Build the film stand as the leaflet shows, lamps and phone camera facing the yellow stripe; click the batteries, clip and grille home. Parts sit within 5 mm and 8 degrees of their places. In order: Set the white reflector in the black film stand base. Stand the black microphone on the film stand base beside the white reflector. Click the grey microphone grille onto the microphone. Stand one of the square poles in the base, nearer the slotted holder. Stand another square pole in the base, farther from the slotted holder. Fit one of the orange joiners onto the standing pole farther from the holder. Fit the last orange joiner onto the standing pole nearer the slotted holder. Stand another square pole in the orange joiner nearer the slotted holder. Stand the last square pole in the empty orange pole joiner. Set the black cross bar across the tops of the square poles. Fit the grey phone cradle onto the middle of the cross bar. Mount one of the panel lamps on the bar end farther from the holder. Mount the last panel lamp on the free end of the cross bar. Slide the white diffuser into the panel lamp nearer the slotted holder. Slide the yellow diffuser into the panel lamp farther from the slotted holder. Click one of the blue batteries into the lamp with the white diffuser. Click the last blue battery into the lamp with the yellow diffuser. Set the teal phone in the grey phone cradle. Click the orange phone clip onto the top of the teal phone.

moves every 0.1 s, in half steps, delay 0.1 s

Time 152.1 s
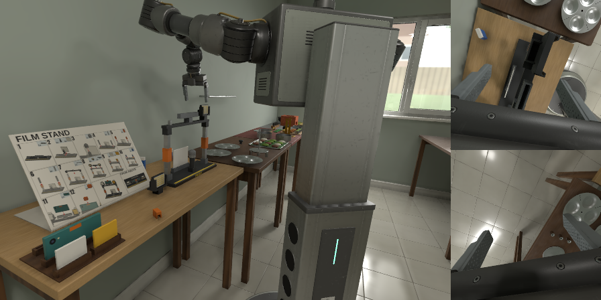C513 R600516592500600500404500473110e652431565 L457516562506596526596501473102e430438489

R498500499 L498500496 B500500575
R500500500 B500500577
B500500574
B500500568
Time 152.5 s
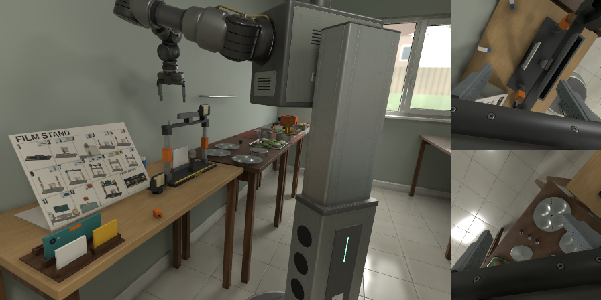C513 R571516594500600500411500455110e624431579 L436516537501596527600501491102e423438455

B500500560
R503500500 L501498502 B500500549
L502498503 B500500536
R507500502 L505498504 B500500521
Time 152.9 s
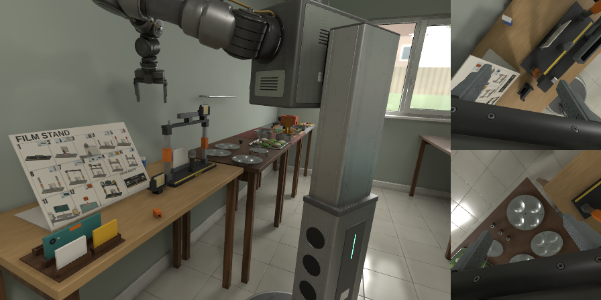C513 R546516590500600500419500441110e603431585 L423516513497596527600501508102e423438433

L505498504
R507500503 L503498505
hold
L501500502
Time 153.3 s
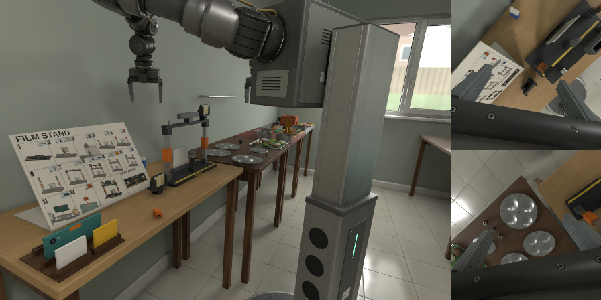C513 R544516590500600500421500439110e602431585 L422516510496596526599501510102e424438431

hold
hold
hold
hold
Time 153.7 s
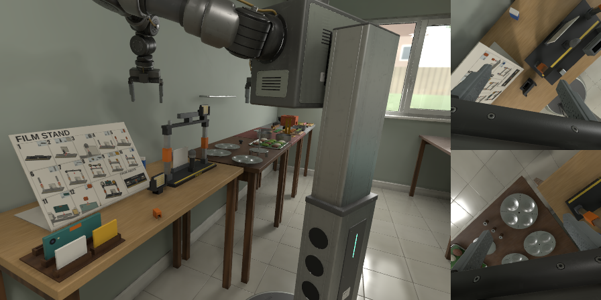C513 R544516590500600500420500439110e602431585 L422516510497596526599501510102e424438432

hold
L504506495500496500500
L508514487497492499500
L513526477497484499500
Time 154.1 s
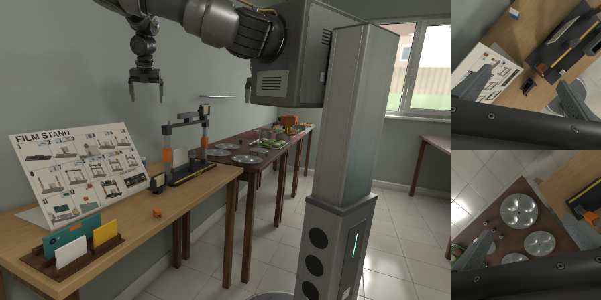C513 R544516590500600500420500439110e602431585 L422517510496596526599501512102e423439431

L521536466494478499500
L526548456493472497500
L531556450492466498500
L533560446491464497500
